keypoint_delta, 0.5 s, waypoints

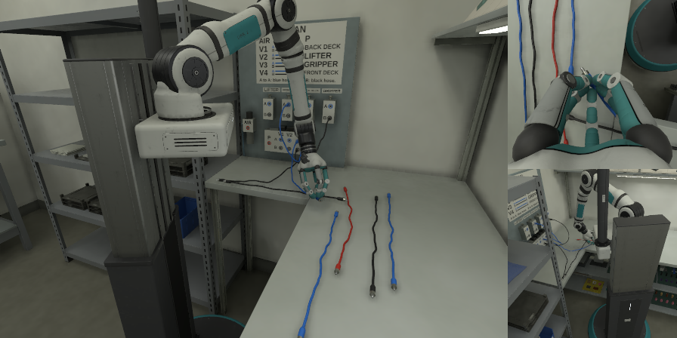R 217 465 902, 12 85 -52, -20 53 82, 12, tips 0 -13 147, 13 -4 147, 8 11 148, -10 11 148, -13 -4 147. Base. Camera 530, -1 37 93, 100 2 0

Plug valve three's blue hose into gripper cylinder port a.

R499478506498507510502494490t500500500m495498497r507499497l500500500 B500500500
